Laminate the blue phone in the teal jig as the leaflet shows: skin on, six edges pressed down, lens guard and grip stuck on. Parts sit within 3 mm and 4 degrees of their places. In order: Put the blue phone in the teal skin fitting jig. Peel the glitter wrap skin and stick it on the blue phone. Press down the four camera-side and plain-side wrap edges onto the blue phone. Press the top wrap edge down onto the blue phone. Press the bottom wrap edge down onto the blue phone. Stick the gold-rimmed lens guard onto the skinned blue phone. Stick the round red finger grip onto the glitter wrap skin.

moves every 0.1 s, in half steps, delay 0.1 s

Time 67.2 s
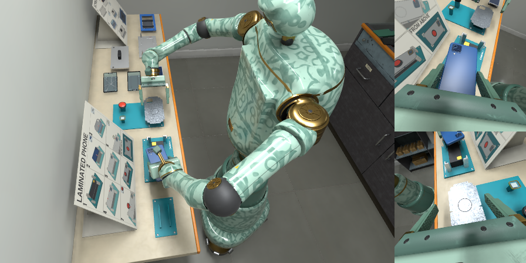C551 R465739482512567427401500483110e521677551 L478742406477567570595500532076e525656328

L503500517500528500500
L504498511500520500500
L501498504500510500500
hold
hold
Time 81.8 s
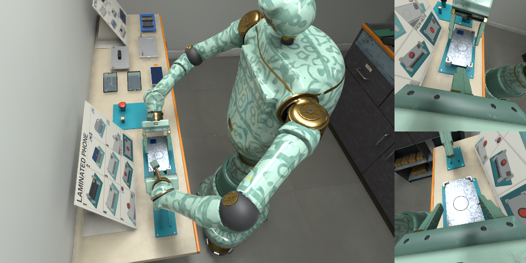C551 R475742417513564424401500483062e509693518 L481736388487564575598499518000e535654318

R502510498 L498504510
R500516500 L496506524
R500516500 L495508540
R500512502 L493512550
L491516553
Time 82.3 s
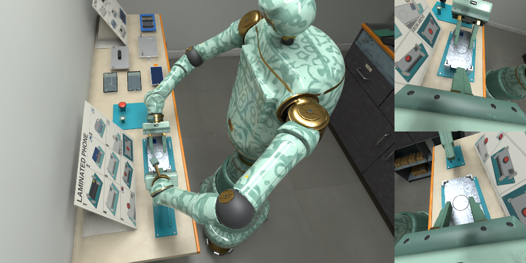C551 R475744417513563424401500483040e510694517 L480738395487564576598499518000e531656322

R502502502 L488518557
R502494500 L488518555
R500486500 L493518541
R500480500502500500540 L498520524
R500486500500500500540 L500520510
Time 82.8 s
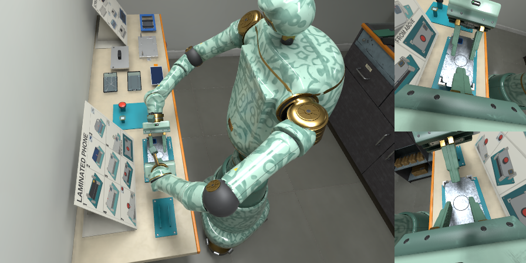C551 R475743417513564424401500483041e509693518 L478743407487564575598498518000e526661330

R502494500500500500531 L502520502
R502502500 L500516500
R500506500 L502512500
R500510500 L500508498
R500512500
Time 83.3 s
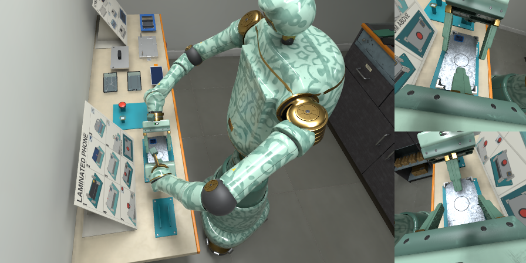C551 R475743417513564424401500483084e509693518 L478747408487564576598499518000e526664331

R500514500
R500514500
R500512500
R500512500500498500488
R500512500
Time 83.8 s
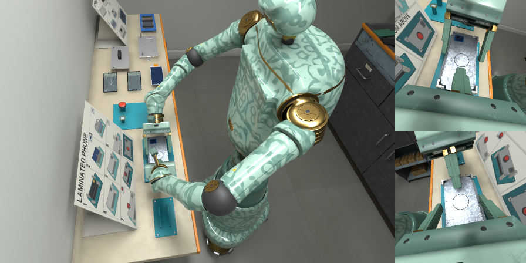C551 R475746417513564424401500483086e510694517 L478747408487564576598499518000e526665331

R502510498
R502510498
R502510498502500498513 L502508500
hold
hold
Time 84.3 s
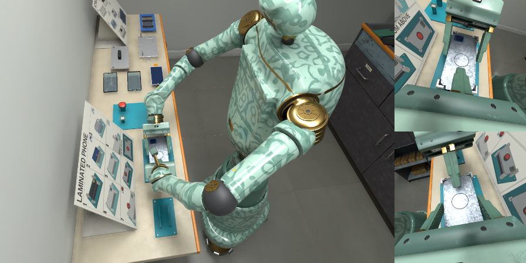C551 R476747417514564424402500482092e510694516 L478747408487564576598499518000e526665331

hold
R500496502
R500488502
R500478502
R499470508
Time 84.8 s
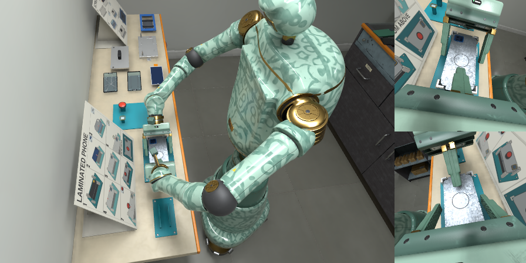C551 R476746417514564424402500482092e509693517 L478747408487564576598499518000e526665331

R494466521500500500460
R491472551500500500460
R486484577500500500460
R484494589498500500460
R487502585498500500460
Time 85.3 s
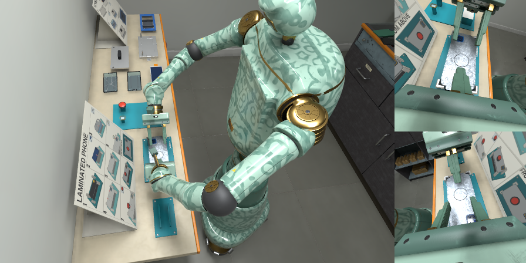C551 R473740430513564424401500483033e511689529 L478747408487564576598499518000e526665331

R491514563500500500482
R493518537
R497514516
hold
hold
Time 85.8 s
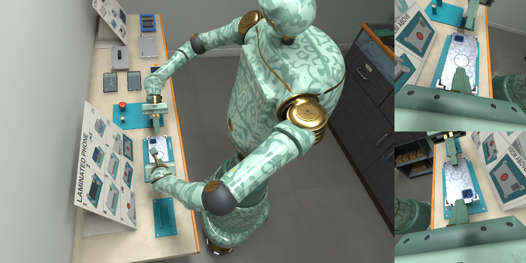C551 R471742442513564424401500483000e514688534 L478747408487564576598499518000e526665331

R500500500
R500502500
R498510500
R498520500
R498524500
R500522500
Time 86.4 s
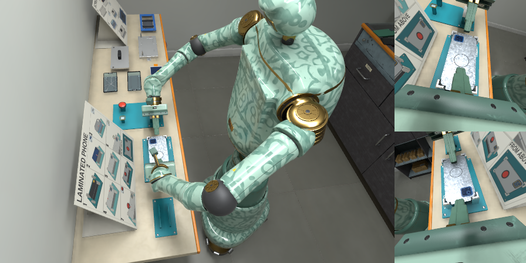C551 R471746442513564424401500483000e514689532 L478747408487564576598499518000e526665331

R500518498
R500514498
R500510498
R501506496
R501504492
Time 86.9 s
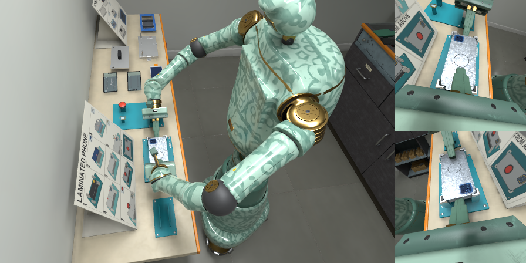C551 R471749441513564424401500483000e514691531 L478747408487564576598499518000e526665331

R502502490
hold
hold
R500496500
R499494506
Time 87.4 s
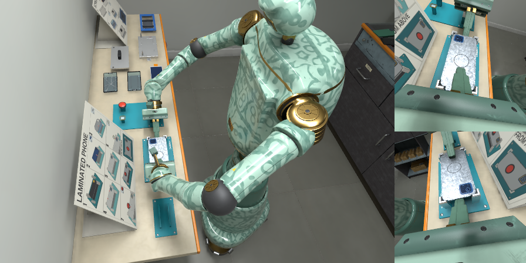C551 R471749441513564424401500483000e514691531 L478747409487564576598499518000e526665331

R498482510
R499470508 L502506498
R498460498 L502500498
R501458484 L500492498
R507470461 L501480496
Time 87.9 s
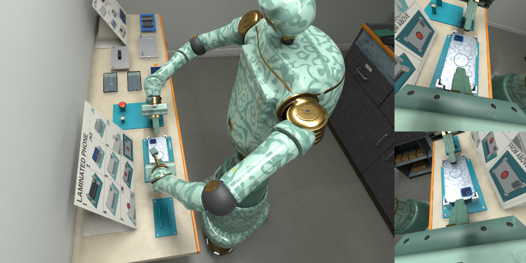C551 R471742441513564424401500483000e513688533 L478746408487564576598499518000e526664330

R512486441 L502474490
R512500433 L508480469e510478477
R509510439 L511490451e519484471
R507518461 L509504451
R505520483 L507516463
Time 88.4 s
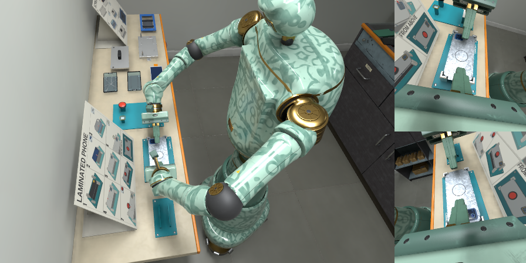C551 R473742426513564424402500483000e510691524 L479743400487564575598499518000e529660325

R503520494 L505524481500500500500
R500518500 L503526492
R500510500 L500524498
L502522500
L500518502
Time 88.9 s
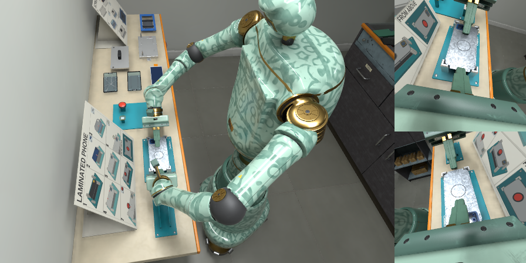C551 R474745425513563424401500483000e510692523 L480749397487564575598499518000e531665325

L500514502
L497508504
L497506504
L499504506
L499502508
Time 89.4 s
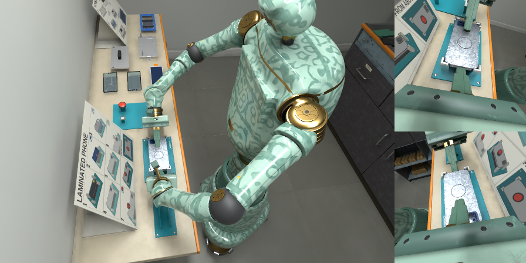C551 R474745425513563424401500483000e511692523 L480752398487564575598499518000e531667326

R502510502 L499500508
R502512502 L499498506
L500498500
L501494494
R501506504 L502482490
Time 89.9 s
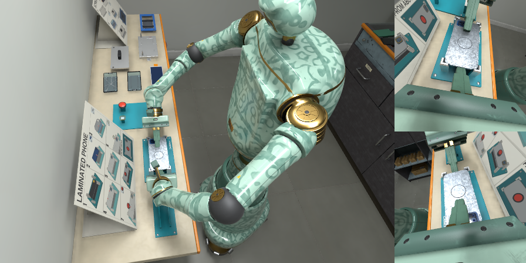C551 R473745425513563423401499483000e511692523 L480751397487564575598499518000e531666326

R502500502 L502468488
R502490500 L502456488
R502480500 L502452488
R502482502 L501466492
hold
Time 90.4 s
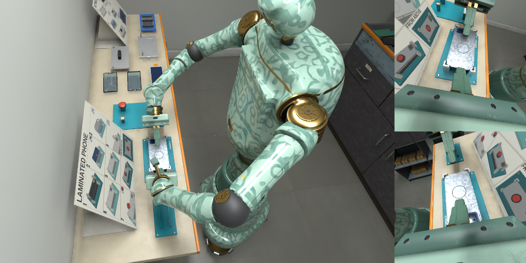C551 R474742426513564424401500483000e510691524 L480742395487564575598499518000e532659322

R500498500
hold
hold
hold
R495490505496506501500 L505492495500498500540
R486480510494512501500 L509486485500496500540
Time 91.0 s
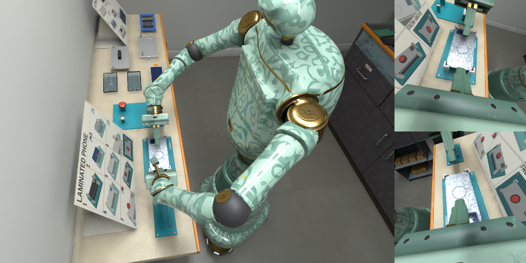C551 R474741425513564424401500483000e510691525 L480741395487564575598499518003e533658321

R475478518491522503500e522508524 L515474474498494500540
R470478519489528502500e525508529 L520470469498494500540
R479486515491520503500e506488525 L512478476500496502540
R493494505e481466517 L506492491500498500530
Re470456511
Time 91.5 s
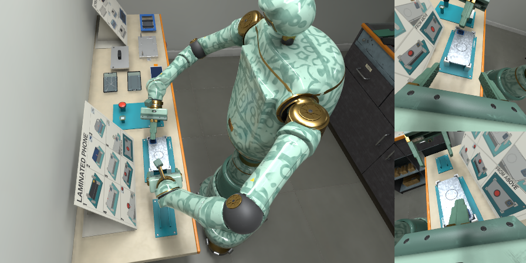C551 R468737429498558419400497501000e512688531 L484736389483565574597500523109e538653316

Re468456509 L500500502
Re469456505
Re469456501
Re472456497
R500498502500500500540e474460495
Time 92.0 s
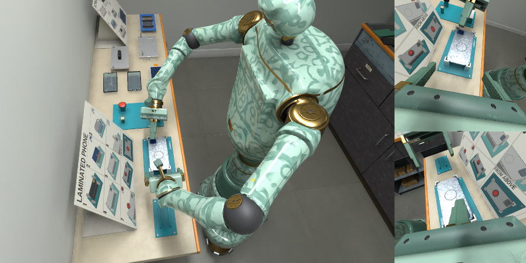C551 R468737429498558419400497501000e504677532 L484736389483565574597499523110e537653316

R488496510496510501540e491476506 L506488487500498500500
R474494520490524500536 L517472471498494500500e524468478
R465492526487534502500 L523460459498490502500e536456470
R462492530487536504500 L524458457498490502500e542460469
R462494530487536504500 L521462459498492500500e548476470
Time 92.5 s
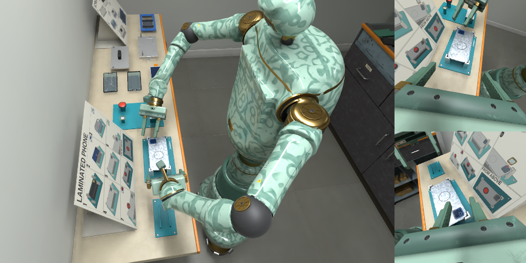C551 R462736434482552417402497519042e505674536 L487730382479566572596500528110e545645310

R460492532485536503500 L519462459498492498500e556484469
R462492532485536505500 L518468467498494500500e549490476
R464492532487536504500 L514478478500496500500e535494484
R462494532489536502500 L508488489500498500500e520496491
R460498534492536501500
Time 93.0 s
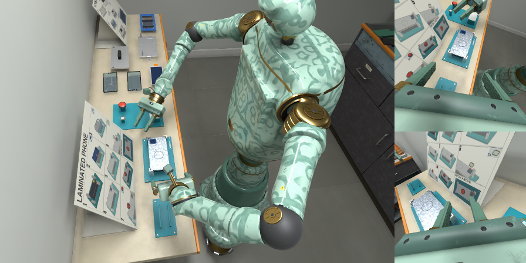C551 R451734442454541421413499550042e509675540 L491722374475567570594500534110e555643305

R462504534498536498500
R463506536503536492500
R465508537506536489500
R465510537508536489500
R465512537510536490500
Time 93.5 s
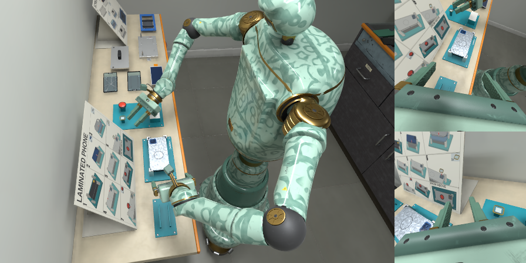C551 R441735451433545440435503576042e504670538 L491722374475567570594500534110e555643305

R465510537508536489500
R467510539508536489500
R467510537508536489500
R467510537508536489500
R467508537508536491500
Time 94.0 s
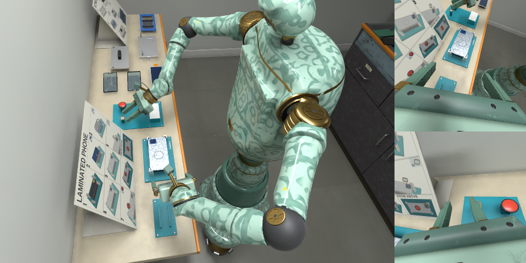C551 R432738461423555468463502593042e500668533 L491722374475567570594500534110e555643305

R474506530505530493500e484494477
R484504522505522493500e487494481
R492502513503512496500e494498489
R497500504
hold
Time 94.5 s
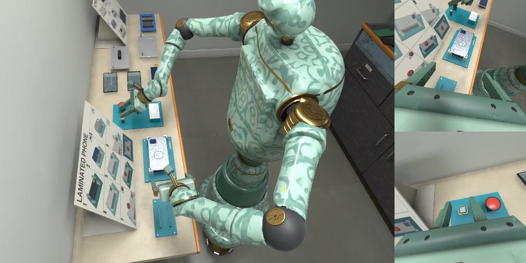C551 R427740467421560486482500598042e498667529 L491722374475567570594500534110e555643305

hold
R500506498500500500492
R500516498
R500526500498500500500
R500530500
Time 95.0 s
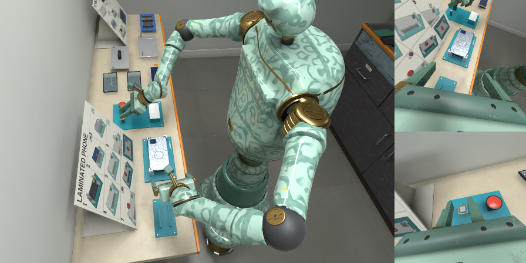C551 R426743467422560485482501598034e498669528 L491722374475567570594500534110e555643305

R502526500
R502516498
R502510500
hold
hold
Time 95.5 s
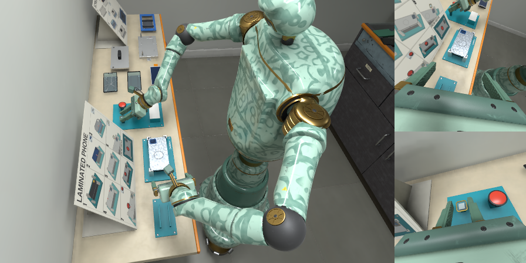C551 R427748467422560485482501598034e499672527 L491722374475567570594500534110e555643305

R500498500500500500487
hold
hold
hold
R500498500500500500495
